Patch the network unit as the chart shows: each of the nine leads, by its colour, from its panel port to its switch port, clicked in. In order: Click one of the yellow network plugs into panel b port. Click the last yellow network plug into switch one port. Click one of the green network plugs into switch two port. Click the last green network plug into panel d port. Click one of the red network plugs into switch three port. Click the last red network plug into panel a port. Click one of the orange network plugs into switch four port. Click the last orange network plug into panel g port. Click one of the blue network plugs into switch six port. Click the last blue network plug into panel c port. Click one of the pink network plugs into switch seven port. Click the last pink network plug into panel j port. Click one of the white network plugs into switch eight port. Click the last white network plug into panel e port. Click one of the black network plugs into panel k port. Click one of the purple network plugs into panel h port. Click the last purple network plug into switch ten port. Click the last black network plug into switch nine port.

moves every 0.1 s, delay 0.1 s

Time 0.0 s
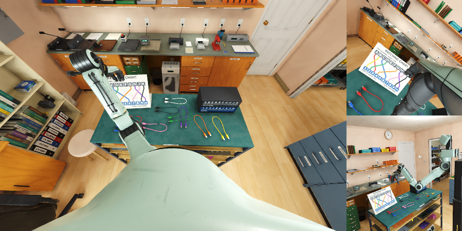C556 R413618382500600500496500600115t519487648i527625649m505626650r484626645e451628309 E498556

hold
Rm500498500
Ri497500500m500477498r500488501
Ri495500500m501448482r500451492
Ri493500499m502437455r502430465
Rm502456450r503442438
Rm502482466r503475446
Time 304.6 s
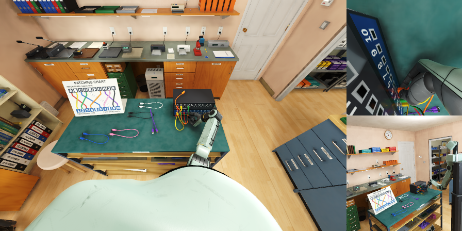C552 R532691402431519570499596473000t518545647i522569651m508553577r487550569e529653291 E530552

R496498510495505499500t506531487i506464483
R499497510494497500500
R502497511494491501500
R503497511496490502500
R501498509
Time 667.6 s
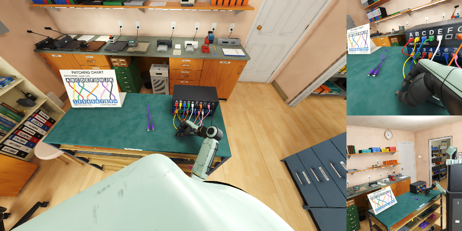C552 R509679353430570487491510599004t520540648i521574650m508552589r487548579e519665256 E559552

R500502506488499499500t500504499i500497499m500500498r500500498
R500503503489500499500t499500500i500501500m500501500r501500500
R500502501493500499500i500501501
Rt500497501r500500502
Rm500500501
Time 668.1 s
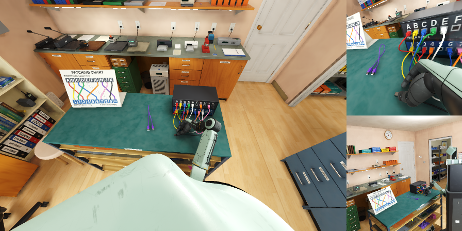C552 R509680355431568474491527596005t519540648i521574650m508553589r487548579e522663265 E559552

hold
hold
R500502499504500500500
R500503499507500501500
R501502497506500501500
R501501496504500500500
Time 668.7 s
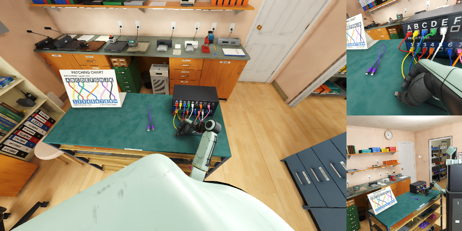C552 R509681355431569478490522597006t519538649i521574650m508553590r486548580e521664263 E559552

R500501496504500500500
R500501495504500501500
R500501495505500501500
R500501496506500501500
R501500497
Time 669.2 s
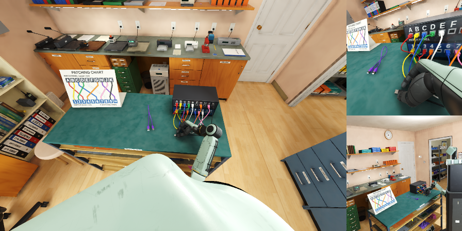C552 R509681353430570484490513599006t520538649i521574650m508553590r486548580e519665258 E559552

hold
hold
hold
hold
hold
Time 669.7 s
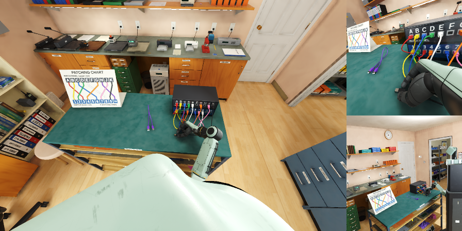C552 R509682352430570486490510599006t520538649i521574650m508553590r486548580e519665256 E559552

R499498502495500499500
R499497505491500499500
R500498508490500499500
R500500508493500499500
R500501504502500500500
